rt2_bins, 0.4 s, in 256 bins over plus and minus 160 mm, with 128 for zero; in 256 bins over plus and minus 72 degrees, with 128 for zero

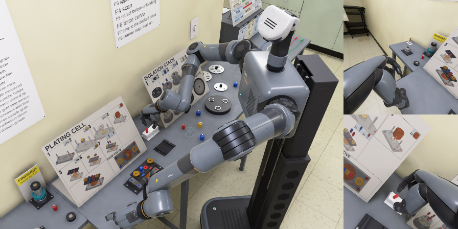R 520 -166 114, 0 0 -100, 77 -63 0, 14, tips 16 25 123, 25 68 124, 6 44 75, -13 41 66. L 636 308 130, 24 -60 -77, -86 -49 12, 23, tips 17 -19 108, 26 -73 109, 6 -44 75, -13 -41 67. Base. Camera 505 948 1167, -6 -74 -67, -100 8 0

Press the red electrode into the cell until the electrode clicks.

0 139 105 106 128 128 112 218 128 128 128 128 128 128 128 128 128 128 128 128 128 128 128 128 128 128 194 128 128 128 128 128 128 128 128 128 128 128 128 128 128 128
